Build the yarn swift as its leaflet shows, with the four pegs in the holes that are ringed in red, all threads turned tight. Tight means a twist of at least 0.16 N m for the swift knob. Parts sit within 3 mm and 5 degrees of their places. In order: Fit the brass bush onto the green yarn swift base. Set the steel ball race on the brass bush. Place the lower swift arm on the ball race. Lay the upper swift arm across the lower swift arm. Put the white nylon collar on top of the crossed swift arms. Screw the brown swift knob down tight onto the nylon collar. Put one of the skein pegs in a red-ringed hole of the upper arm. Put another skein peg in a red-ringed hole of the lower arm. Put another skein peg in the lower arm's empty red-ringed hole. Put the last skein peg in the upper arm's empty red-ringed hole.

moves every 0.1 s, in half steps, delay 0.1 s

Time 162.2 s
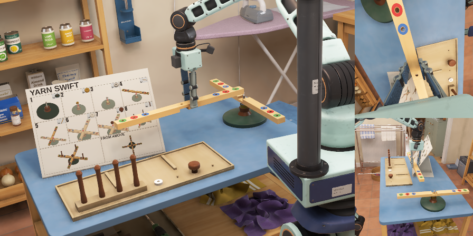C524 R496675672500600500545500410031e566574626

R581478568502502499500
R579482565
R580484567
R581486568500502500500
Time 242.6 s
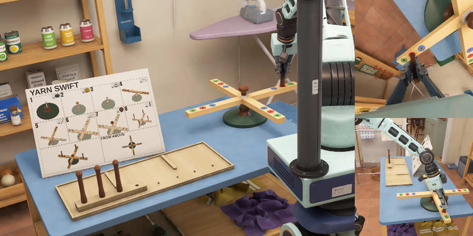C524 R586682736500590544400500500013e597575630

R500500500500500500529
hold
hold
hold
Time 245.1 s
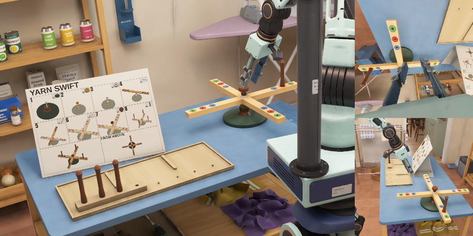C524 R545663674472590534424501435042e600545592

R415504427498462501500e505504506
R412504426498460501500e500506513
R413504428498460501500e496508520
R414504430499462503500
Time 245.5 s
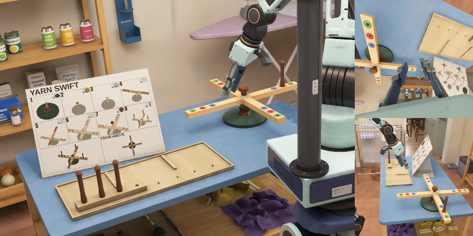C524 R527664658464590524447501415042e600545593

R413506428498462501500
R412508429498460501500
R411508431500460500500
R412508435501462502500
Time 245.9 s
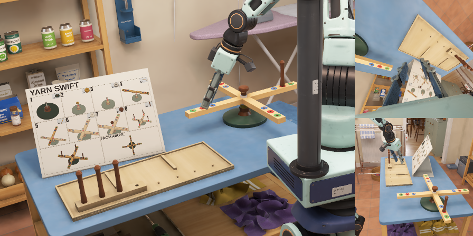C524 R508665643458590512473500404042e596547599

R411508433499462503500
R411510433498462501500
R411512433500462500500
R412514435500462500500
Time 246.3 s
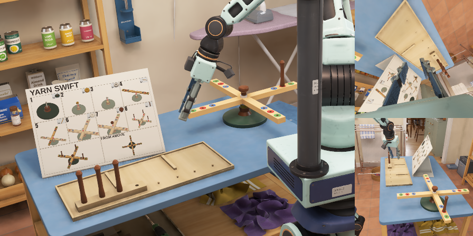C524 R488667629456590499502500400042e587552607

R412516435498462501500
R411520438499462503500
R412524440501466502500
R412526440501470502500e421554530
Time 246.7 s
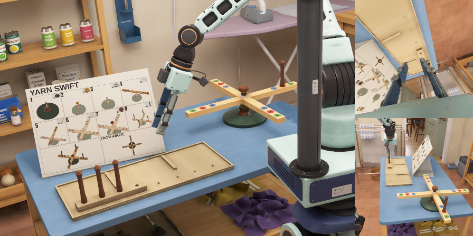C524 R469670615459590486531500405042e573561617

R412532440501474502500e417556521
R418540448501482502500
R433548456501490502500
R450550468501496502500
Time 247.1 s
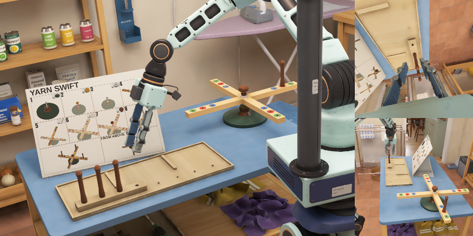C524 R450678602462590479549500413042e554573621

R470542483
R485530492
R495516498
R498504501
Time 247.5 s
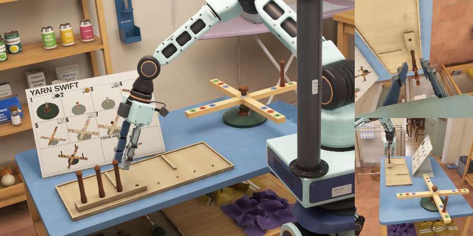C524 R443686597463590478551500414042e544579620

hold
hold
hold
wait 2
R496512497
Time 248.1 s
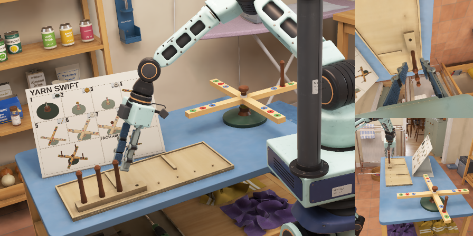C524 R442688597462590478550500414042e544579620

R491524495
R486532493
R485534492
R487532491
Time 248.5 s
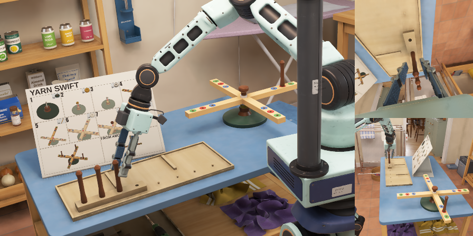C524 R440693596462590478550500414042e541582620

R489528494500500500500
R494516496
R497506499
hold
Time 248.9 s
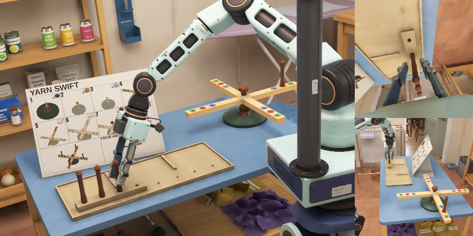C524 R438698595462590478550500414042e537586620

R500500500
R500500500500500500460
R500500500500500500460
R500500500500500500460
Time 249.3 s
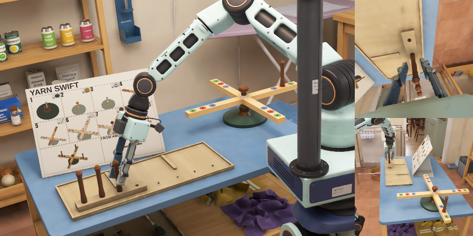C524 R438698595462590478550500414041e537586620

hold
hold
hold
hold
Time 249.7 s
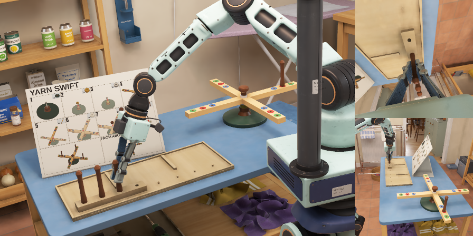C524 R438698595462590478550500414013e537586620

hold
R500480500
R503458501
R514440507
R527434516500502500500
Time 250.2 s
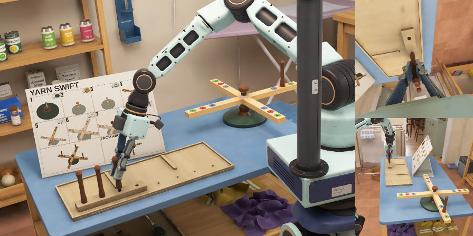C524 R438693595462590478550500414013e539583619

R548434531498506501500
R567444544497510499500
R580454553497514499500
R583462554499518498500
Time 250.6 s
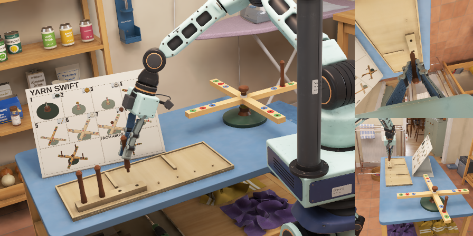C524 R448680601460590480546500411013e552573620

R584468556499520498500
R584470556499520498500e584462491
R586474557499520498500e585468489
R586478557499520498500e581470484
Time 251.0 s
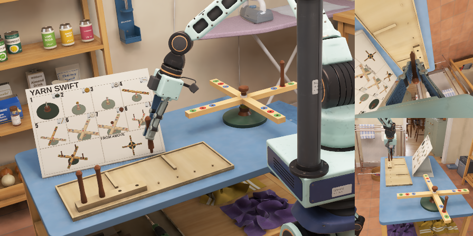C524 R466672613458590486533500406013e570563618

R586478557500520500500e578472479
R587480559500522500500e576476478
R587482559499522498500e572482475
R584482558499520498500
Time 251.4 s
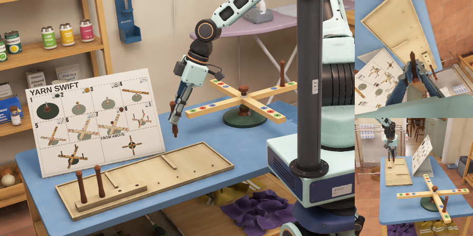C524 R485667625456590493517500401013e588556613

R587482559499520498500
R587484559499520498500
R587488559500520500500
R587488559500522500500
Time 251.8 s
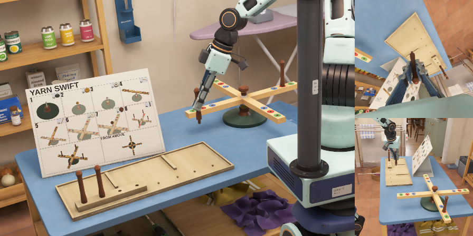C524 R504663638456590499502500400013e603553607

R587488559500522500500
R584488558499520498500
R587492559499520498500
R587494559500520500500
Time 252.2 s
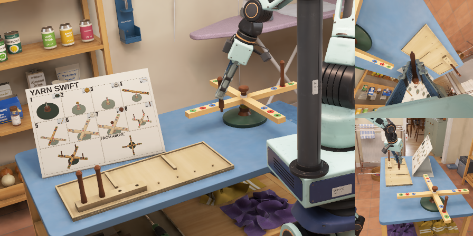C524 R523660650456590506486500401013e614553600

R587496559502522499500
R587498559501522497500
R587502559499520498500
R587508559500518500500e535518499
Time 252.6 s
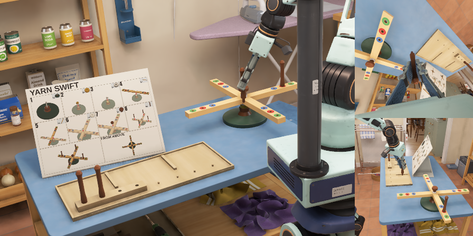C524 R542659663458590513470500404013e622553596

R584520558500516500500e536524507
R577532552502512499500e532528516
R555546538502508499500e524528522
R530554521e512526525
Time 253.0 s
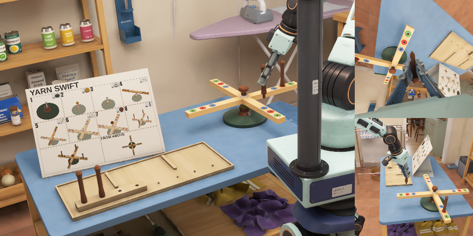C524 R561663675459590517460499408013e630559597

R511548508e504518522
R501534502e499510516
R499516498e497504508
hold
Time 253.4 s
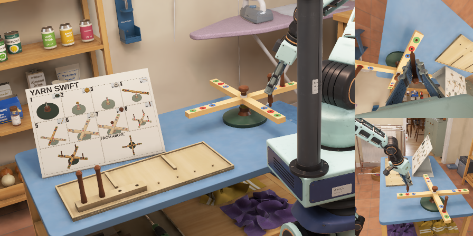C524 R565673678459590518458500409013e632563602

hold
hold
R500500500
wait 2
R500508500
R497516499
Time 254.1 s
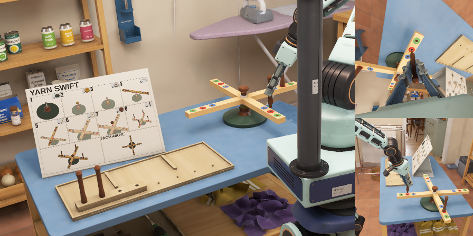C524 R565674678460590518458500409013e632564602

R497518499
R500516500
R503516501
R500518500
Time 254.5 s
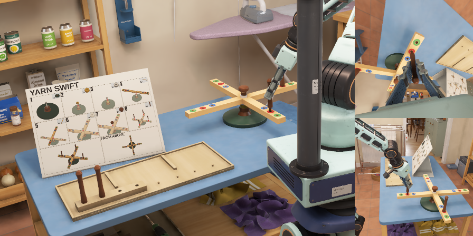C524 R564677678460590518458500409013e632565604

R500518500
R500516500
R501510502
hold
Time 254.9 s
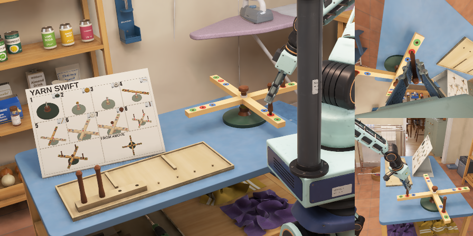C524 R565681678460590518458500409013e632566606

hold
hold
R500500500500500500529
hold
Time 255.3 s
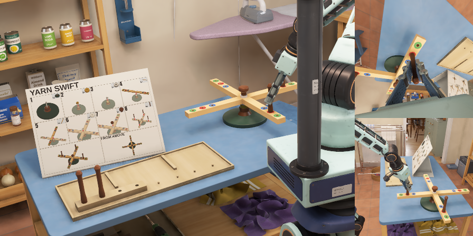C524 R565682678460590518458500409013e632567606

hold
hold
hold
hold
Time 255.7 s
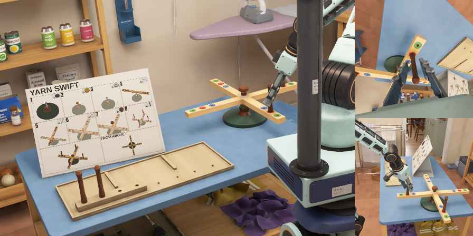C524 R565682678460590518458500409038e632567606

hold
R504488498
R511470495
R518450492
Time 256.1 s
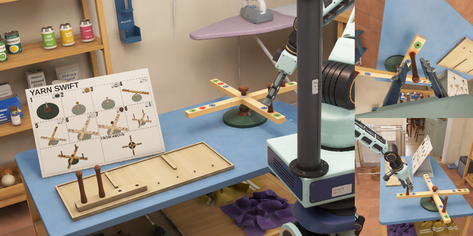C524 R565680678460590518458500409042e632566605

R523436487
R520422482500498500500
R513408476500496500497
R487416467499492503497
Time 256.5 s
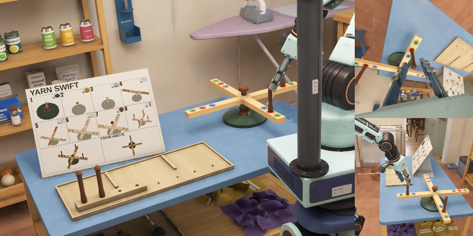C524 R570665674460590519459501409042e634560595

R454438458499490503500
R425468453499484503500e485486487
R408490450500480504500e486496509
R401504449500478504500e483500521
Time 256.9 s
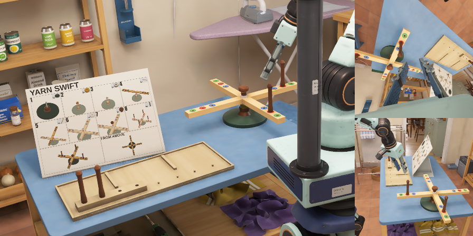C524 R561653667458589516465500406039e631554587

R399512450500478504500e479502530
R399516450500478504500e476504538
R402518451500478504500
R402520451500478504500
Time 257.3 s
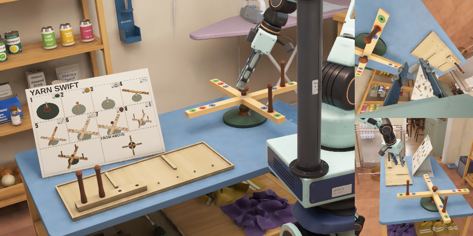C524 R536656654453588508483500401039e626554593

R404522450500478504500
R406520449501478506500
R403520448501478506500
R406520449500478504500
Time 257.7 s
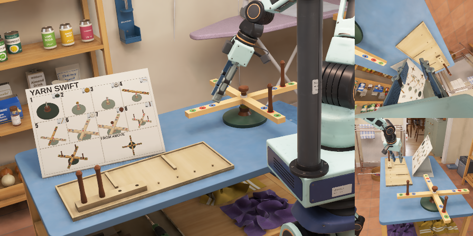C524 R515661644450586500500500400039e617556603

R406520449500478504500
R405520447500478504500
R404520446500480504500
R406518445500480504500
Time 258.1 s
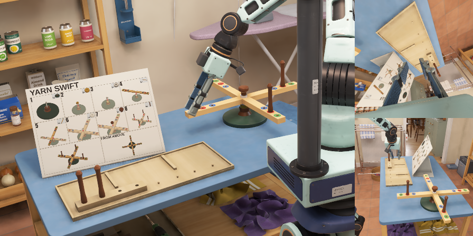C524 R495665632448585491517499401039e604559614

R406518445500478504500
R408518446500478504500
R408520444500478504500
R408522444500480504500
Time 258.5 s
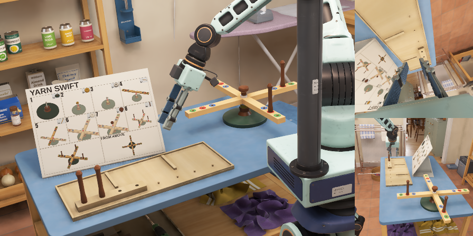C524 R474670620448584482533500405039e587565622

R409522443500480504500
R409522443498480505500
R411524442498480505500
R412528444500484504500
